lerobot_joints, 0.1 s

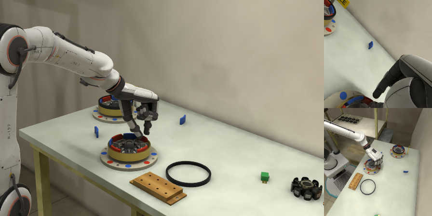R joints -42 2 114 -58 42 42, 550 309 924, 16 -17 -97, 95 31 11, 1, tips 22 51 176, 23 83 178, 9 64 90, -15 61 79, -31 59 72. Torso joints 371. Base. Camera 12 -907 1544, 41 83 -37, 90 -43 4
{"j1.pos": -41.7, "j2.pos": 2.0, "j3.pos": 113.9, "j4.pos": -58.1, "j5.pos": 41.5, "j6.pos": 42.0, "grip.pos": 0, "thumb_x.pos": 21.6, "thumb_y.pos": 51.3, "thumb_z.pos": 176.4, "index_x.pos": 23.1, "index_y.pos": 82.7, "index_z.pos": 177.8, "middle_x.pos": 9.3, "middle_y.pos": 63.9, "middle_z.pos": 89.6, "ring_x.pos": -14.6, "ring_y.pos": 60.8, "ring_z.pos": 79.3, "little_x.pos": -31.1, "little_y.pos": 59.2, "little_z.pos": 72.0, "t1.pos": 370.6, "forward.pos": 0.0, "left.pos": 0.0, "turn_left.pos": 0.0}

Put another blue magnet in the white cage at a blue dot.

{"j1.pos": -43.7, "j2.pos": 1.8, "j3.pos": 111.2, "j4.pos": -57.5, "j5.pos": 46.7, "j6.pos": 41.4, "grip.pos": 3, "thumb_x.pos": 21.7, "thumb_y.pos": 49.6, "thumb_z.pos": 176.4, "index_x.pos": 22.5, "index_y.pos": 84.0, "index_z.pos": 177.9, "middle_x.pos": 9.3, "middle_y.pos": 63.3, "middle_z.pos": 97.4, "ring_x.pos": -13.6, "ring_y.pos": 56.7, "ring_z.pos": 86.0, "little_x.pos": -30.7, "little_y.pos": 55.6, "little_z.pos": 77.7, "t1.pos": 370.6, "forward.pos": 0.1, "left.pos": 0.0, "turn_left.pos": 0.0}
